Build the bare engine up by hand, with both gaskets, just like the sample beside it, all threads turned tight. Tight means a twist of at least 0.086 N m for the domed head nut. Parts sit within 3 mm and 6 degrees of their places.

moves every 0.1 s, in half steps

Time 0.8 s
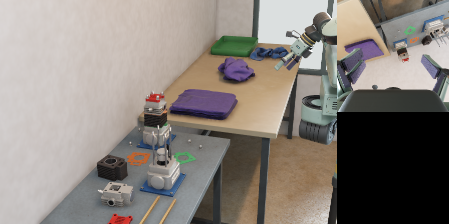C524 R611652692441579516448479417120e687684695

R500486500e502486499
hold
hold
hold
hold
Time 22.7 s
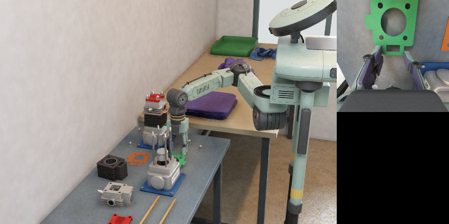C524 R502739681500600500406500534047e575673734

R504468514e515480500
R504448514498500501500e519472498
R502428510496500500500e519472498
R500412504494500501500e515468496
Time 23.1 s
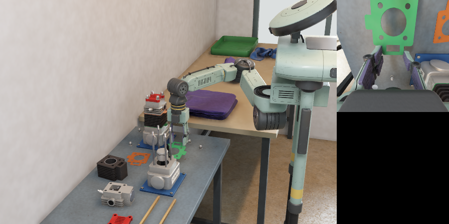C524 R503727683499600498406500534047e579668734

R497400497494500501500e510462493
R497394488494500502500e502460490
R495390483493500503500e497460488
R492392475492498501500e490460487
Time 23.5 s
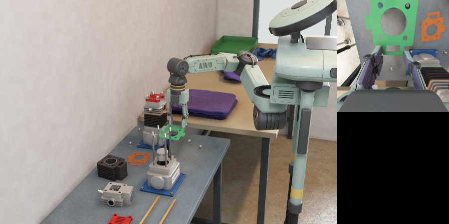C524 R502704681497600493406500534047e580660732

R491398469492498501500e480460483
R488406457492500501500e473458479
R483414444492500501500e464460476
R479434431494498501500e454464474
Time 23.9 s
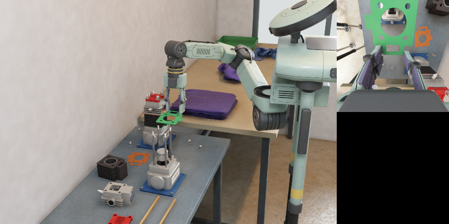C524 R499685671496599487406501533047e574651727

R476454419493498503500e447474473
R475484415493500503500e434508483
R476506419493500503500e433520485
R480522432494500502500e449514487
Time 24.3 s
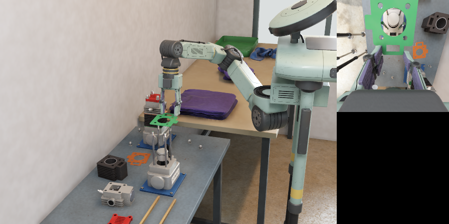C524 R494682654495598483405501532047e561650723

R486526452496500502500e469506489
R492522471496500502500
R496514486
R498506496
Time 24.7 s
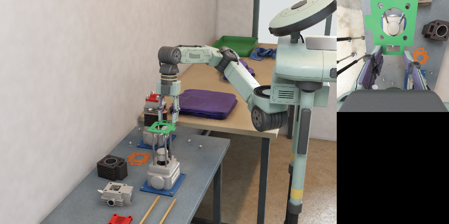C524 R492686648494598481405500532047e557651721

hold
hold
R500500500
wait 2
R498502501
R498506501
R500510500
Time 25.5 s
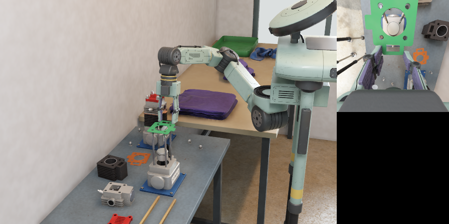C524 R492687648494598481405500532047e556652722

R500510500
R500510500
hold
hold
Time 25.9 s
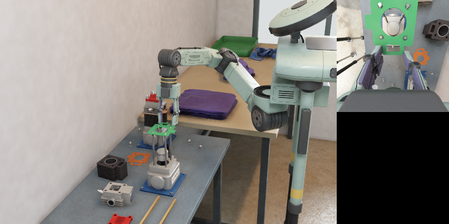C524 R492689648494598481405500532047e556653722

hold
R500504500
R500508500502500499500
R499520498
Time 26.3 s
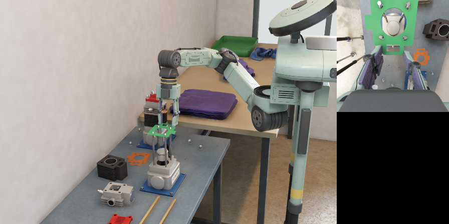C524 R492690648494598482405500532047e556653722

R499530498502498499500
R500540500e501514506
R500546500e503514507
R502550499e501518508
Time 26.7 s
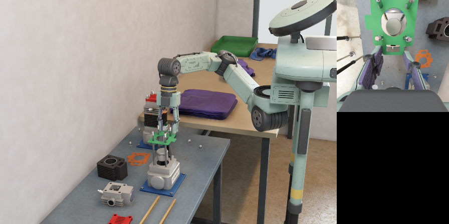C524 R492699648495598483405501532047e556656723

R500550500e499522509
R500550500e499522507
R500550500e499522507
R500550500e499524507
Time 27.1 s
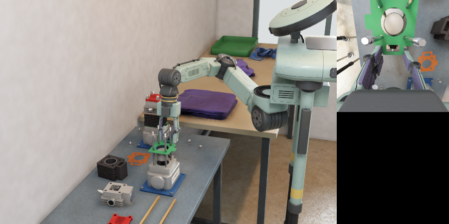C524 R492710648495598483405501532047e556660725

R500550500e498522505
R500552500e498522505
R500548500e498522505
R500542500e500516504
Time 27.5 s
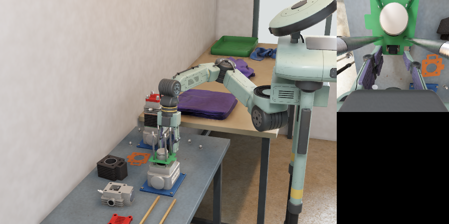C524 R492720648495598482405501532047e555665726

R500534500e499514503
R501522502
R500510500
R500504500
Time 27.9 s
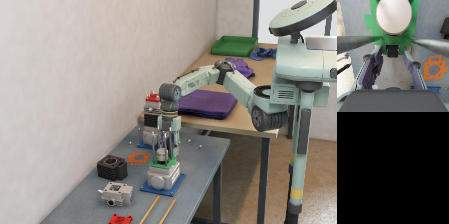C524 R492724648494598483405500532047e555667726

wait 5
R502500499
hold
hold
R502500499499500498512
hold
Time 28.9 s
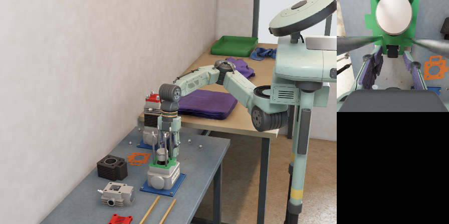C524 R492724648495598482405501532049e555668726

hold
hold
hold
hold
R502496504
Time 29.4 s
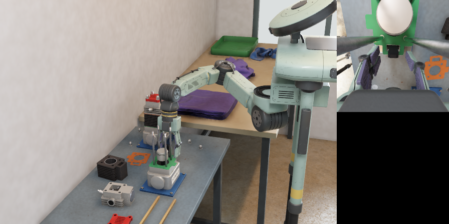C524 R492724648495598482405501532059e555668726

R504492509
R504484515
R501478522501504502500
R488474529503514503500
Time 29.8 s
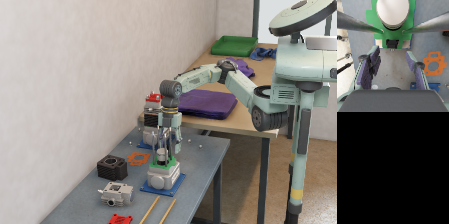C524 R492721651494598483406500534059e558667727

R475474537507526506540
R452480540508544509540e508462492
R430488541508558514540e499458487
R412500538508568518540e481464480
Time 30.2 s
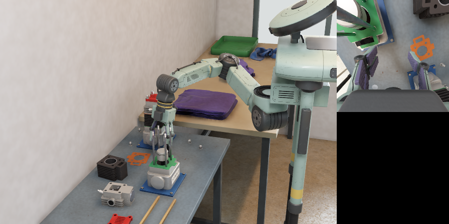C524 R481717660482598492423491563074e559660726

R401512534504574520534e466476476
R392518522497580519500e450484469
R391522510490580513500e434498463
R395526493486576502500e417512453
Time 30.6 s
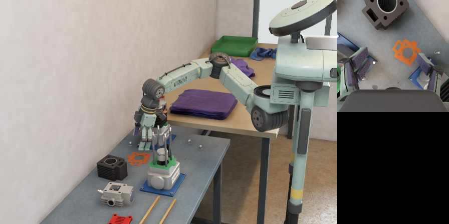C524 R459721664472596503470488595104e549657720

R398530481481576491500e405522441
R401530466481578480500e392526420
R411528455483574475500e393530407
R426524449487566475500
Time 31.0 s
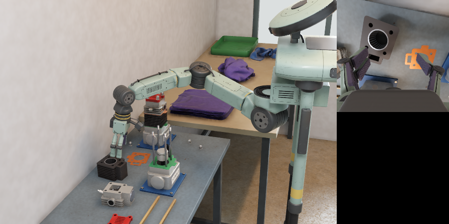C524 R439727657488599501524502597104e527662704

R443520453492554477500
R461514465497538482500
R476508475498524490500
R490504487498512496500
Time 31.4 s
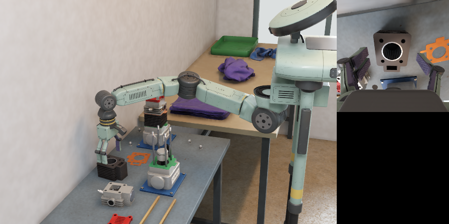C524 R431729651500600500548500588104e514668688

hold
hold
hold
R500506500
R500514500
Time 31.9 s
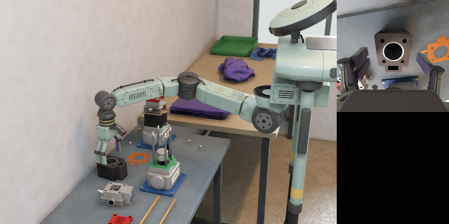C524 R431729650500600500548500588104e514668688

R501526502
R501532502
R500526500
R500516500e500500500
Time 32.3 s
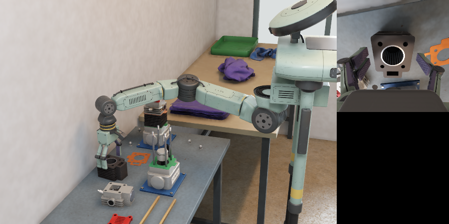C524 R431735651500600500548500587104e514671688

hold
hold
hold
R500500500500500500466
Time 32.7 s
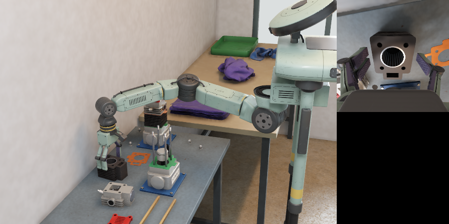C524 R431736651500600500548500588104e514670688

hold
hold
hold
hold
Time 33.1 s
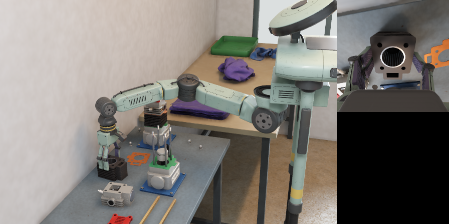C524 R431736651500600500548500588084e514670688

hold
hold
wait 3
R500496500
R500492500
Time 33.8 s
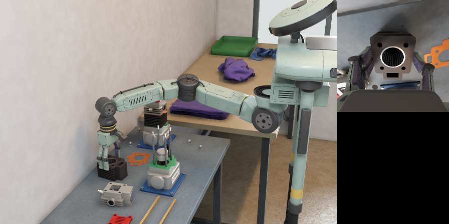C524 R431736651500600500548500588084e514670688

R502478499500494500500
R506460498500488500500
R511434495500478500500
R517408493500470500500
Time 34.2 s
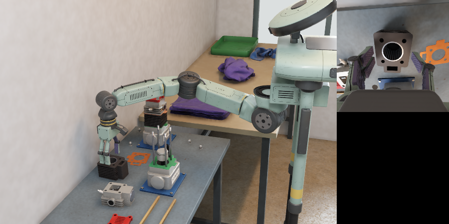C524 R433726650499600500538501593084e515668689

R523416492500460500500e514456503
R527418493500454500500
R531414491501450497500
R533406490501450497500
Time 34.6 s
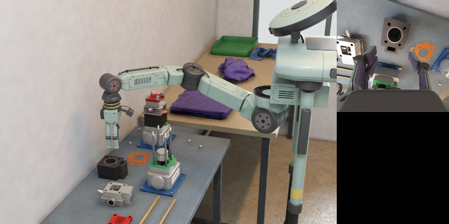C524 R439708648500600500505500600070e518659690

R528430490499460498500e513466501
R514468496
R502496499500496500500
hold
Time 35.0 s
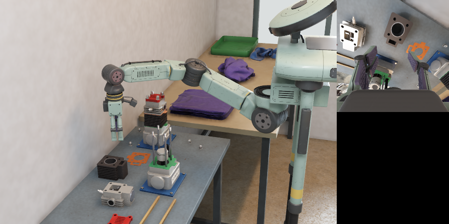C524 R441701647500600500491500600070e520654690

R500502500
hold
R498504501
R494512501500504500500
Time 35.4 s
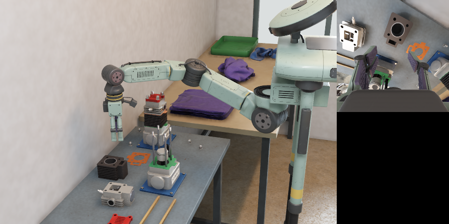C524 R441702647500600500492500600070e520654690

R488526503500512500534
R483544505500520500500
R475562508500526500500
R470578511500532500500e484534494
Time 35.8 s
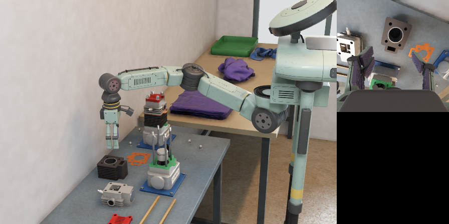C524 R437712648500600500508500600090e518659690

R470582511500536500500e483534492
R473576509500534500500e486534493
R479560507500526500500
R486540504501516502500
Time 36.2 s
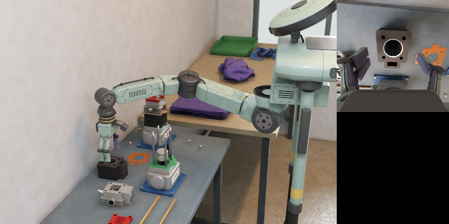C524 R432727650501600500529500596104e514666688

R492522501501510502500
R497510503
hold
hold
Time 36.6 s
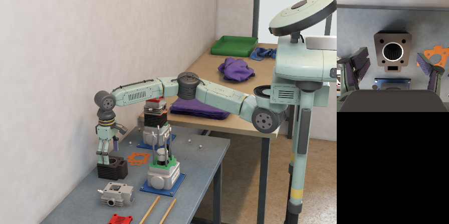C524 R431729651500600500532500595104e514668687

hold
hold
hold
R498498501
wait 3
R500508500
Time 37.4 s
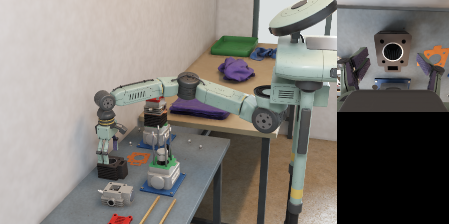C524 R431729651500600500532500595104e514668687

R500516500
R500526500
R500530500
R500526500
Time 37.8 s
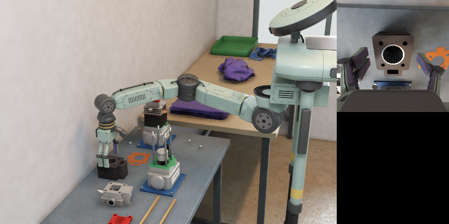C524 R431734651500600500532500595104e513671688

R500518500
hold
hold
R500500500500500500466
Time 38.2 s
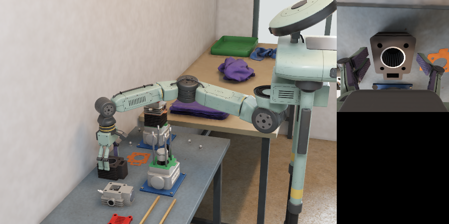C524 R431736651500600500532500595104e513672688

hold
hold
hold
hold
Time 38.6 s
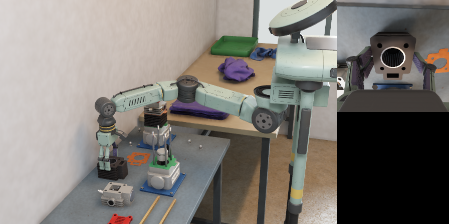C524 R431736651500600500532500595084e513672688

hold
hold
hold
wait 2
R500492500
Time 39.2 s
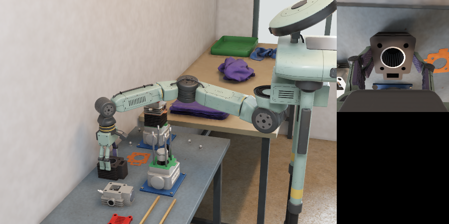C524 R431736651500600500532500595084e513672688

R500484500
R500476500
R500468500e502478495
Re499482494
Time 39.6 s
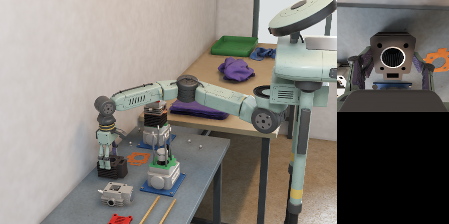C524 R431734651500600500532500595084e513670688

R500474500
hold
hold
R502484499
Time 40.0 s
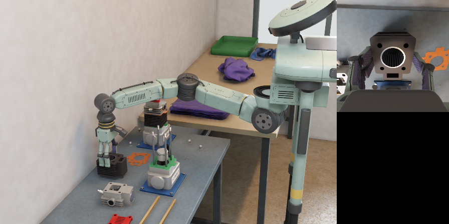C524 R431732651500600500532500595084e514669687

R504478498499496498500
R506462498499490498500
R511446495500482500500
R517424495500472500500
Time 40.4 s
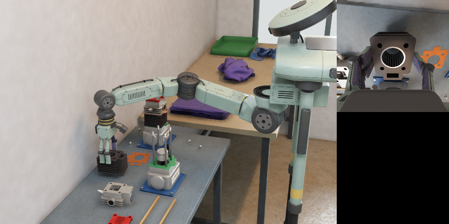C524 R432727650501600500525500597084e514667687

R524408494500464500500e515458504
R527396493498458501500e517450504
R532394488498454501500e519450503
R536392487500452500500e520452500
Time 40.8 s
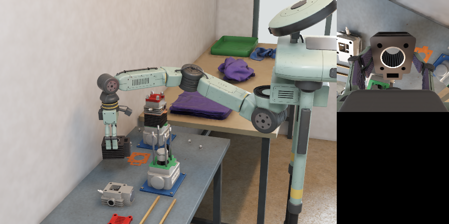C524 R437708649500600499496501600084e518658689

R540396487500452500500e522454501
R546398485500452500500e523456503
R552400484500452500500e524458505
R558406482500452500500e527460506
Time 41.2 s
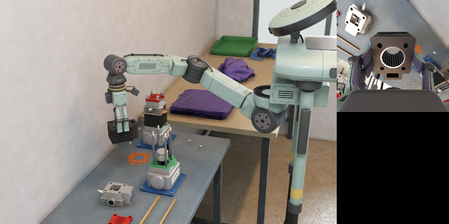C524 R446689646500600500461500592084e522650690

R563412480500452500500e527462508
R572420476499452498500e531466511
R580430472501452497500e530470513
R586446472502452499500e530478520
